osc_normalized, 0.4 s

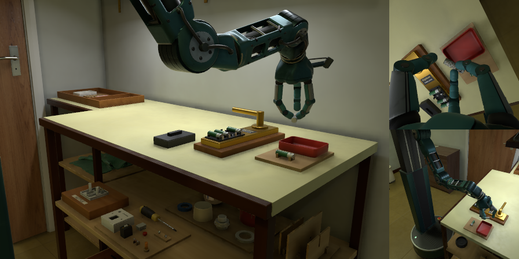R 639 3 112, 22 5 -97, -85 -49 -22, 31, tips 0 -47 153, 11 6 152, -11 6 152. Base. Camera -121 -524 288, 60 76 -24, 78 -62 0

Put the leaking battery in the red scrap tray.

[0.097, -0.133, -0.169, 0.058, -0.036, -0.263, 0.79, 0.000, 0.000, 0.000, 0.000, 0.000, 0.000, 0.000, 0.000, 0.000, 0.000, 0.000, 0.000]
